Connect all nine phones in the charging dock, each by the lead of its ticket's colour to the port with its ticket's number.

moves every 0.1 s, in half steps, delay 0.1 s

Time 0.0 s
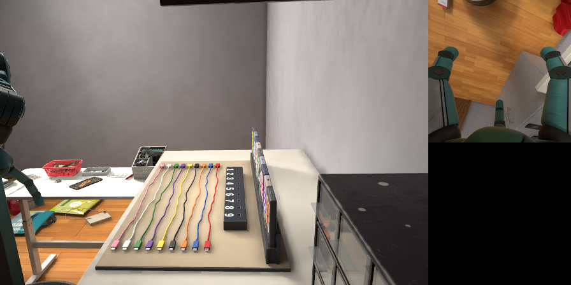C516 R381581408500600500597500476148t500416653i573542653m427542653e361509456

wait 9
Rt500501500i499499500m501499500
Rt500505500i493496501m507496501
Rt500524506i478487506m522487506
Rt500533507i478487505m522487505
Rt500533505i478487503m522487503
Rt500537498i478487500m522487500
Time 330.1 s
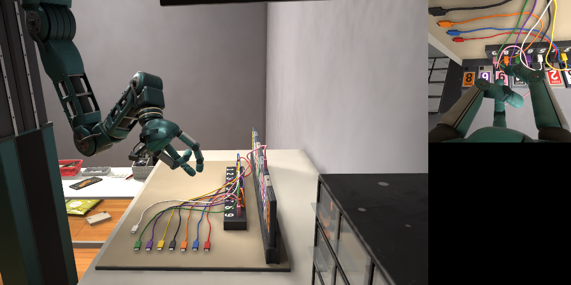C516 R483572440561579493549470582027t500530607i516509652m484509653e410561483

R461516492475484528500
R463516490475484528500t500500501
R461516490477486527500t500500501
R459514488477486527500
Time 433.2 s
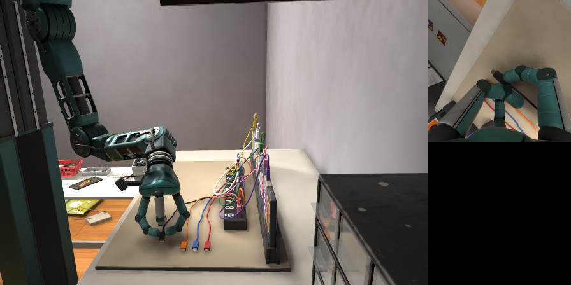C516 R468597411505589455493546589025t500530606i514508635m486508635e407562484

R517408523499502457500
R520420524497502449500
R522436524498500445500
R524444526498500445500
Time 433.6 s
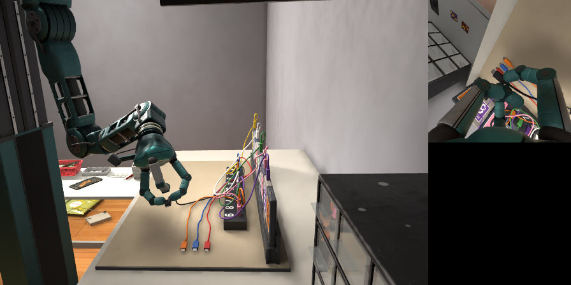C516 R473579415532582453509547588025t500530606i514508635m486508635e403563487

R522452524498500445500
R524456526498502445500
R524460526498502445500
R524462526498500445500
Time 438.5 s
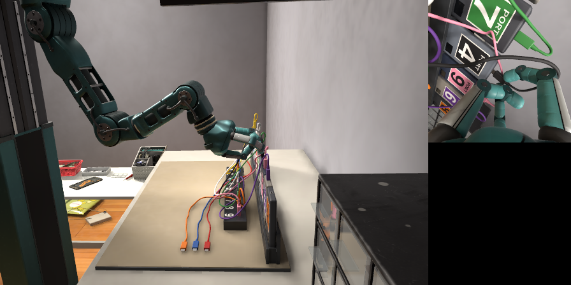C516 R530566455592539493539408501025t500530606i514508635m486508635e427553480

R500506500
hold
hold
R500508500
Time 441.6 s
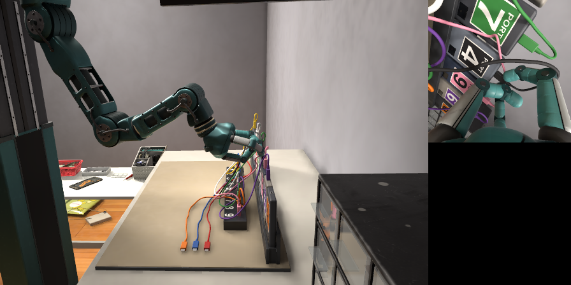C516 R530568455592539493539408501023t500528607i514508636m486508637e426553481

R417494504t500500498
R402496503498498498500t500501498i498499501m502499501
R417496495486492501500i498499500m502499500
R448496487475486505500t500500498i498499500m502499500
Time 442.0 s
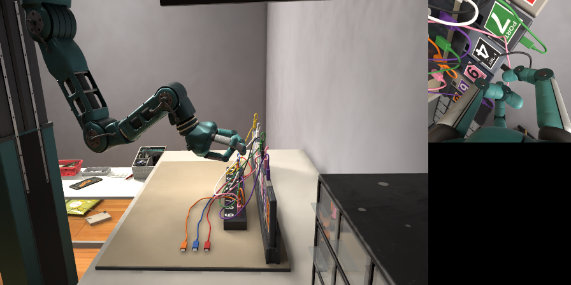C516 R515567456592539493539408501021t500528605i512507638m488507638e416559483

R477498480469482509500t500499500i498499501m502499501
R491502479468480511500i498499500m502499500
R495504478466480512500t500499500i498499501m502499501
R495508477466482513500i498499500m502499500
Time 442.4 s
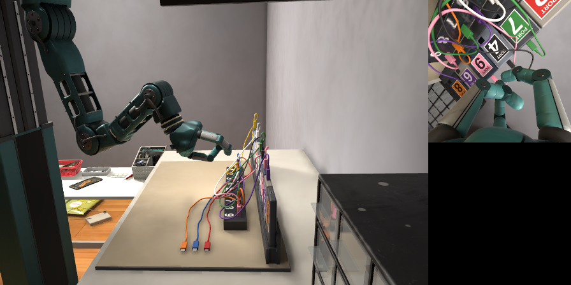C516 R508566453590543496543413524017t500528604i510506638m490506639e412560484

R493508477466482513500t500500498i498499500m502499500
R493508477468482515500i498499500m502499500
R493512477469482517500i498499500m502499500
R495512475469484519500i498499500m502499500
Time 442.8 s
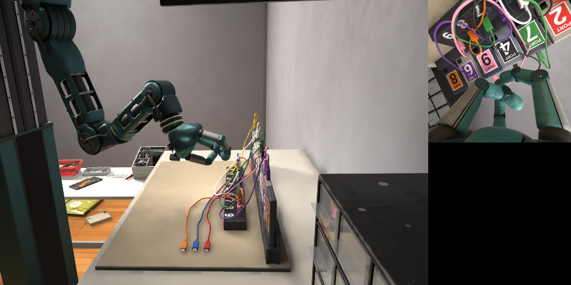C516 R506568448586551497546426549014t500528602i508504639m492505639e414559483

R492514473470484521500t500501501i498499500m502499500
R490512473470484521500i498499500m502499500
R488514472472484522500t500499499i498499500m502499500
R488512472472484522500t500499500i498499500m502499500
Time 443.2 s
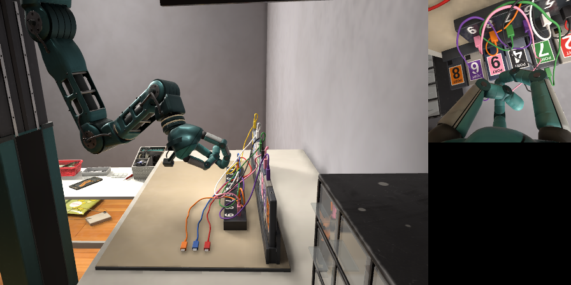C516 R504571443578563495548445568013t500528603i507504639m493504640e416558482

R488514472473484524500t500499500i499499501m502499501
R486514472473486526500t500500499
R483514471473486528500i499500501m501499501
R482512471475486528500i500500501m500500501
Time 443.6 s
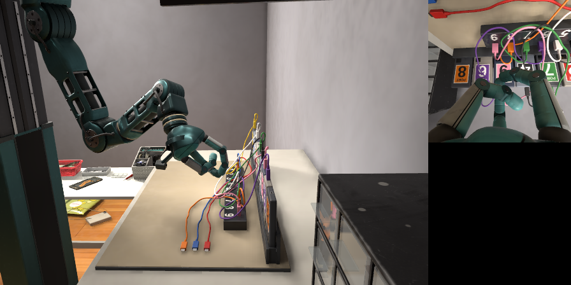C516 R501575437567574491547468582012t500528602i507504641m493504642e418557481

R481512469475486528500i500500501m500500501
R479512470475488528500t500501501i500500501m500500501
R479512470476488530500t500501502i500500501m500500501
R477510470478488531500t500501502i500500501m500500501
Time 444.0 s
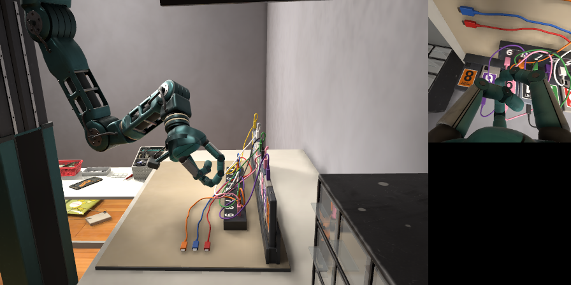C516 R497577430552584483542492590014t500528601i508504643m492504643e420556481

R477510468478488531500i500500501m499500501
R475510469478490531500t500499500m499500502
R475510471481490533500t500499500i501500501
R475510471481490533500i501501501m499501501
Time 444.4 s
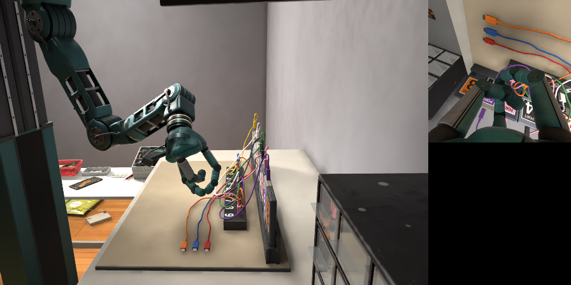C516 R491580424534590474534515593015t500529603i508505644m492505645e422555480

R475512471481490533500t500499499i501501501m499501501
R476516473481490535500t500500499i501501502m499501502
R476522473481490535500
R474532475482490532500m499501501
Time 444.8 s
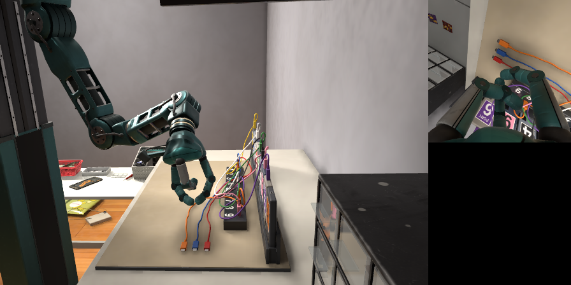C516 R485582417514592464521533592016t500527602i509505645m490506646e423555480

R476554483486490528500i501501501m498501501
R480568492490492521500t500501501i501501501m498501501
R487550499
R494520501498498502500t500499499i501501501m499500501
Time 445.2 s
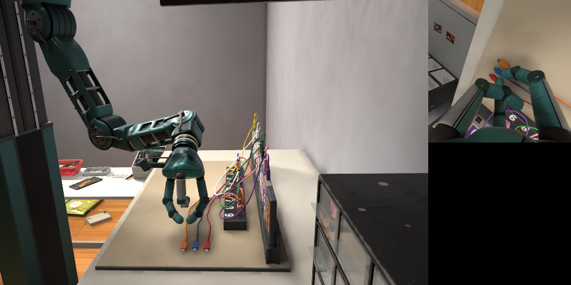C516 R480592413498589455507545589019t500528602i510506647m489507648e422555481

Rt500499500i501501501
R500500500m500500501
R500502500t500501502i504503505m497502504
R500514500
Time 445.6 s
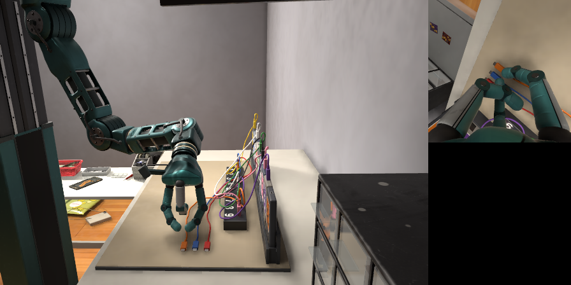C516 R479595414497589454505546589020t500528603i511507648m488507649e421556481

R500528500t500501502
R500530500t500501502
R500522500t500501502
R500510500
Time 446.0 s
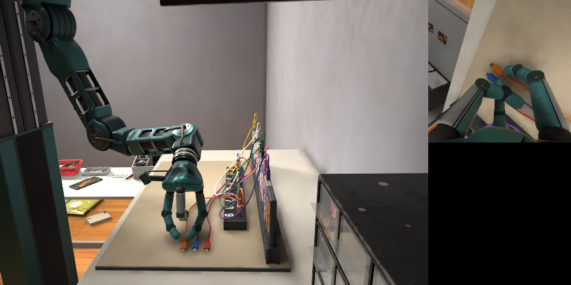C516 R479599414497589455506545589026t500529605i516509653m485509653e421556481

R498504500
R490500500
R480500500
R473500500
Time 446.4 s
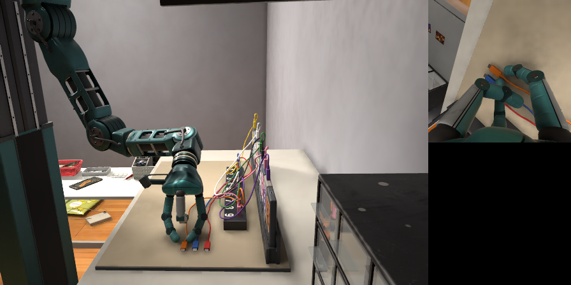C516 R479601414498589455506546589027t500530606i516509653m485509653e420556481

R473500500
R474500502m500500499
R476500501
R488494501
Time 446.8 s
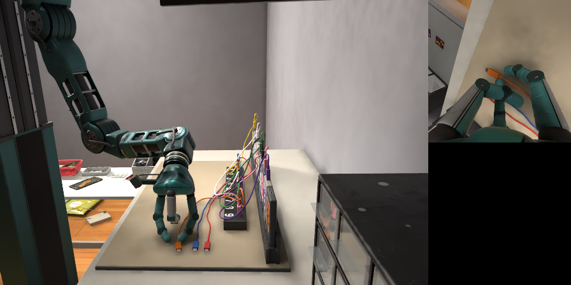C516 R473601414498589455506545589027t500530606i516509653m484509653e416559483

R500486500
R512476499
R518470498m500500501
R514478497
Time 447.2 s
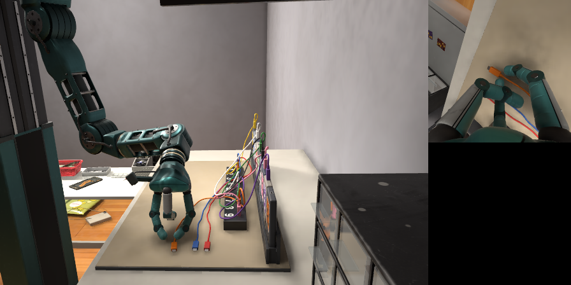C516 R472598414498589455506545589027t500530606i516509653m485509652e415559483

hold
hold
hold
R501504494500494500500t500477520i505503486m495503486
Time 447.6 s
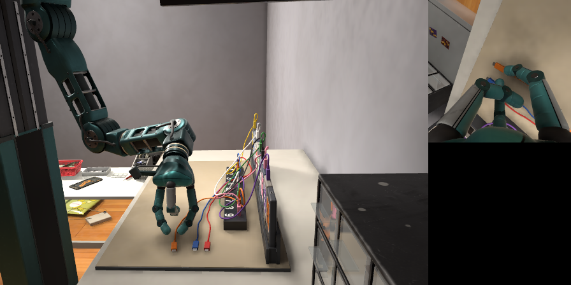C516 R474595413498589455506545589027t500530606i516509653m484509653e417558482

R502510489500488500500t500450531
R501512485500486500500t500456526
R501510485500486500500t500470512i502501494m498501494
R499510484500486500500t500488502
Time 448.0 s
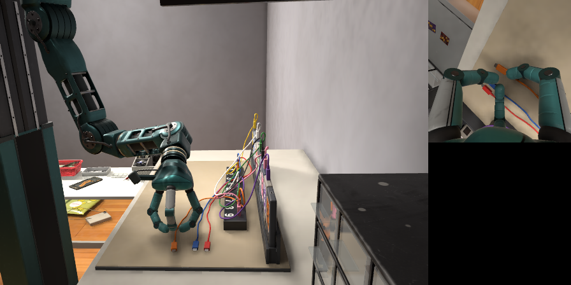C516 R475597411501589455499545589023t500485636i519511639m481511639e415559482

R499512486500486500500
R500518492500490500500t500498500
R501524496
R500526500
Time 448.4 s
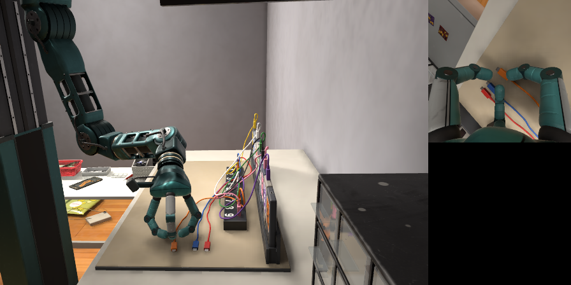C516 R474600409504589455492545589027t500478637i519511636m481511636e413559482

R500522500
R500516502
R500512500
R500508500
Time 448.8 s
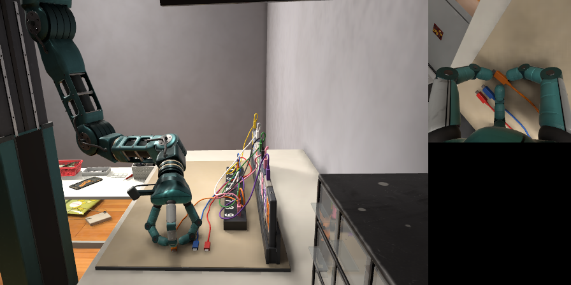C516 R475604409504589455492545589027t500478637i519511636m481511636e412559482

hold
hold
Rt500503500i498499501m502499501
Rt500509500i493496501m507496501
Rt500502499i498499499m502499499
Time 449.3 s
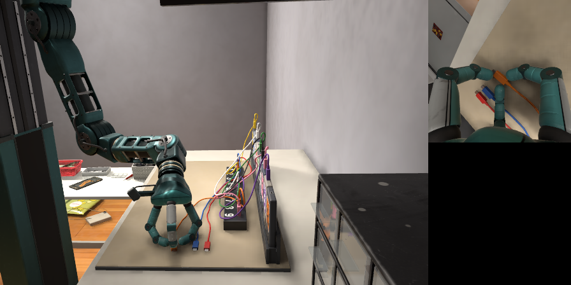C516 R475604409504589455492545589024t500479637i518510636m482510636e413559482

Rt500508495i490494493m511494493
Rt500514489i481489484m519489484
Rt500520486i476486478m524486478
Rt500513491
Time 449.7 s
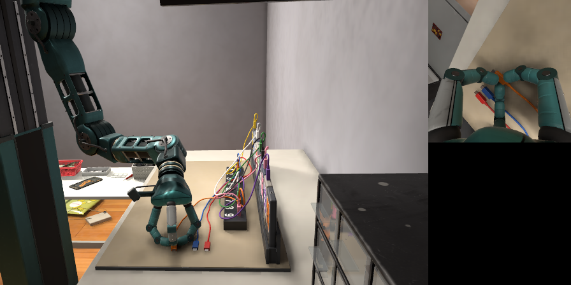C516 R475605409504589455492545589010t500493629i514508635m486508635e413559482

Rt500505499
Rt500499504
hold
Rt500498502i477487479m523487479
Rt500498501i479488481m521488481
Rt500497501i480489483m520488483
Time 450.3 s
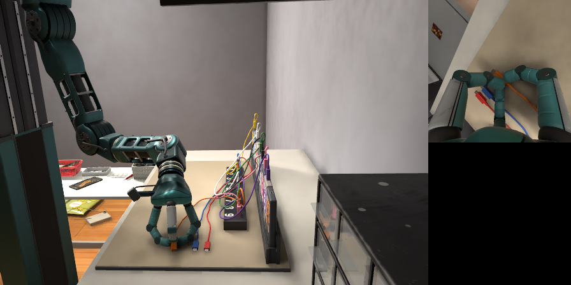C516 R475605409504589455492545589005t500500627i514508635m486508636e413559482

Ri481489484m519489484
Ri480489483m520489483
Rt500501499i479488481m521488481
Rt500503498i477487479m523487479
Rt500516494i477487478m523487478
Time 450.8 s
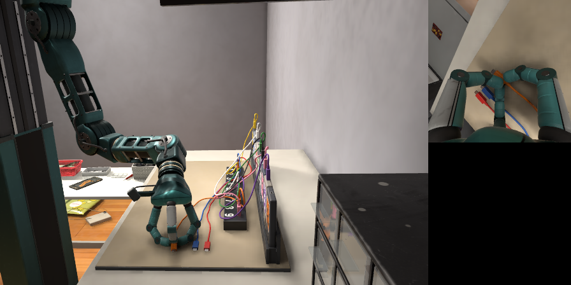C516 R475605409504589455492545589006t500498628i514508635m486508636e413559482

Rt500516494
Rt500516492
Rt500516487
Rt500515485
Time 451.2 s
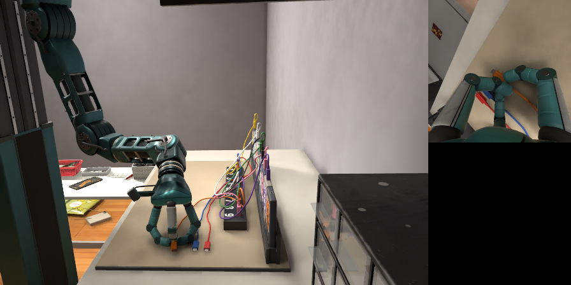C516 R475605409504589455492545589014t500514621i514508635m486508636e413559482

Rt500511489
hold
hold
hold
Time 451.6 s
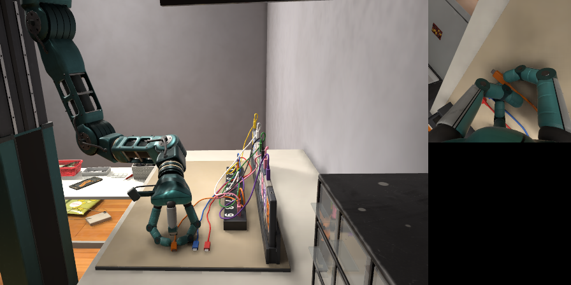C516 R475605409504589455492545589024t500529607i514508635m486508636e413559482

hold
R502474500
R503442497500502498500
R509414496498502482500
R511406496499502465500
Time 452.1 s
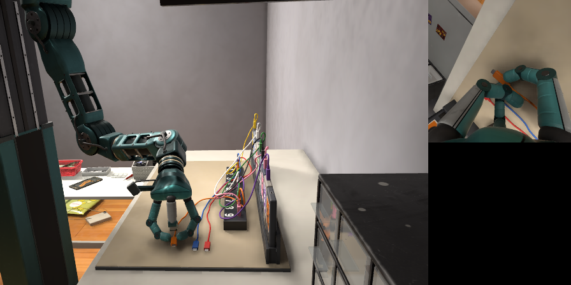C516 R475599409505589455492545589024t500530607i514508635m486508636e413559482

R512412497498500453500
R513426495497500449500
R515440495499502447500
R517448494498502445500
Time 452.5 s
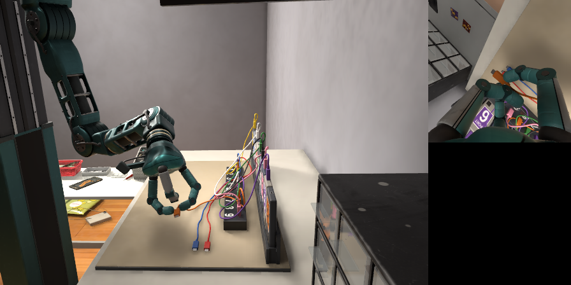C516 R478582408530583453506547588024t500530607i514508635m486508636e408561483

R520454496498502445500
R518458496498500445500
R518462496498500445500
R517464494498500445500
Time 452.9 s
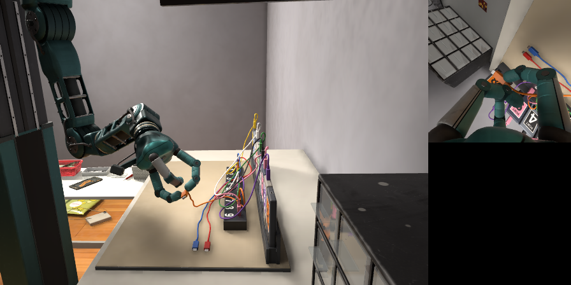C516 R483571407558566452525542587024t500529607i514508635m486508636e402563485

R519466494499502447500
R522468495503504446500
R522472495509506447500
R522474495513506448500
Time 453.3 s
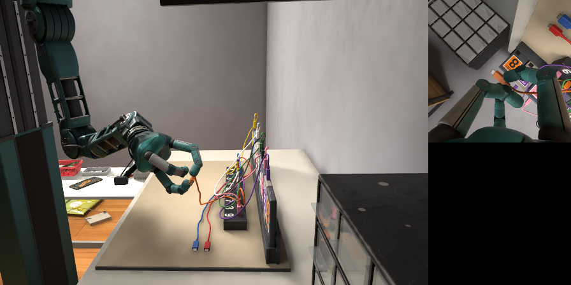C516 R487563406578539451540530587024t500530607i514508635m486508636e398564487

R523476493517506447500
R523476495520504449500
R525478495524504450500
R525480495527502453500
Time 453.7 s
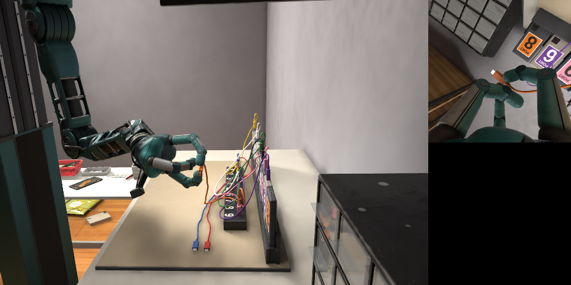C516 R492558404586514450550504587024t500530607i514508635m486508636e399563486

R528482496529498455500
R530482496531496456500
R532484495537492461500
R534484495540490469500
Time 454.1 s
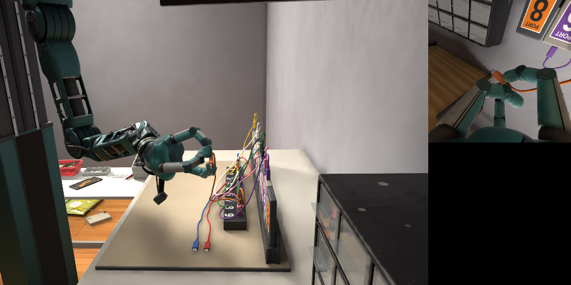C516 R498553403587495451545471584024t500530607i514508635m486508636e402563484

R534486495545488480500
R536488494549486491500
R536490496551482501500
R536494498553482507500
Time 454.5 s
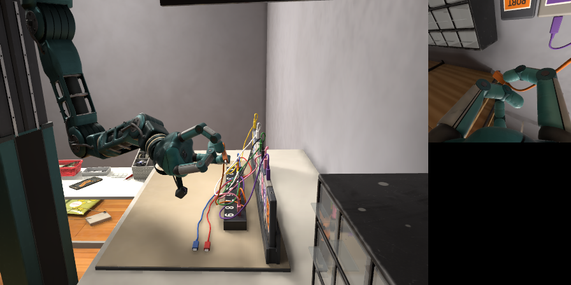C516 R505551402590494456532440573024t500530607i514508635m486508636e408560479

R535496499551482509500
R535500499552484511500
R533502499552486513500
R531506500552488513500
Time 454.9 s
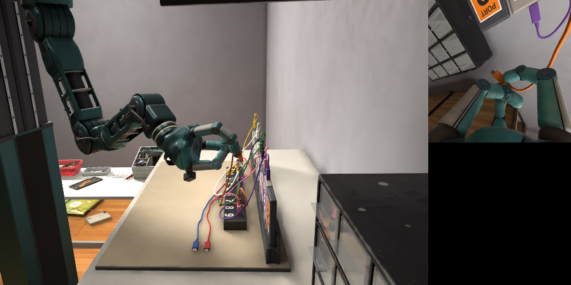C516 R512550402594512468528418550024t500529607i514508635m486508636e417554469

R531510500552488515500
R531514500550490516500
R535522499550492516500
R535534499546494515500
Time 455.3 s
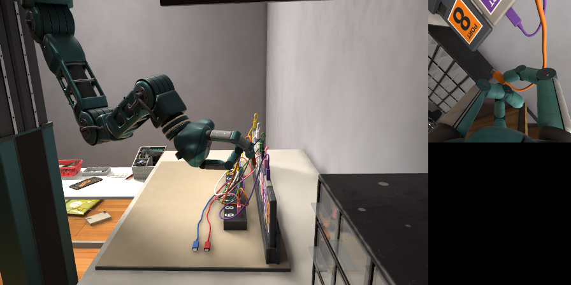C516 R519553402594530483533408521024t500530607i514508635m486508636e426544458

R535546499529496510500
R531554501
R519544502502500502500
R506522501
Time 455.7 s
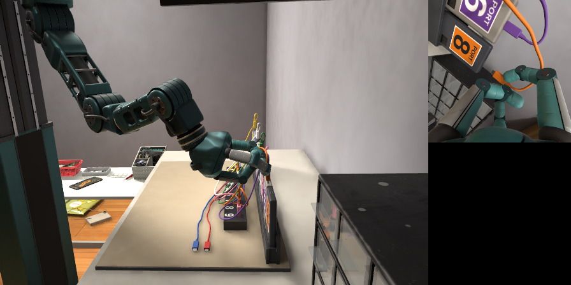C516 R525560402592539494539408501024t500530607i514508635m486508636e432535451

R500506500
hold
hold
hold
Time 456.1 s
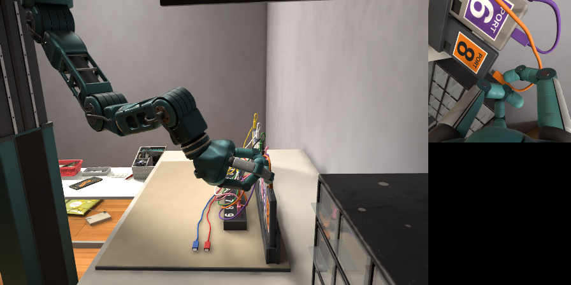C516 R526565402592539494539408501024t500530607i514508635m486508636e433535451

R502502500
hold
R502504500
hold
R500504500
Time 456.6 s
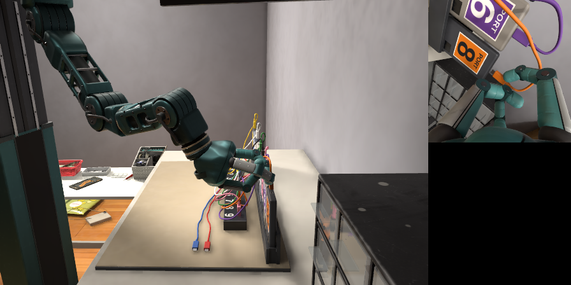C516 R527565402592539494539408501024t500530607i514508635m486508636e433535451

R500504502
hold
hold
R500502500
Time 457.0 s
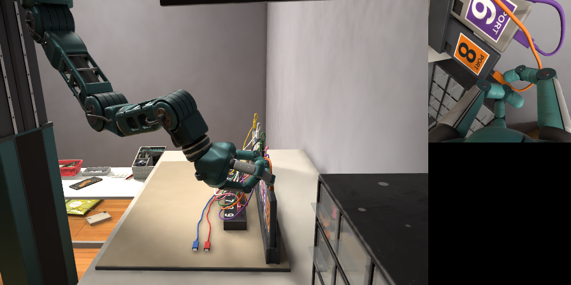C516 R527566402592539493539408501024t500530607i514508635m486508636e433535451

R500504500
hold
R500504500
R500506500
R500506500
hold
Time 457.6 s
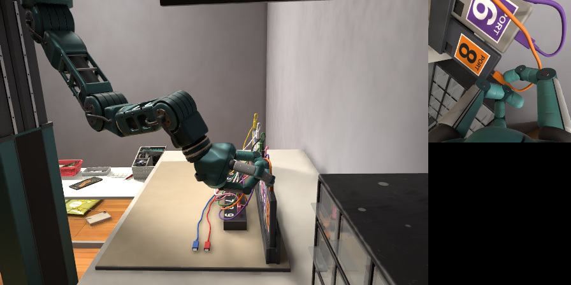C516 R527566402592539493539408501024t500530607i514508635m486508636e433535451

R500506500
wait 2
R500508500
R500510500
R500512500
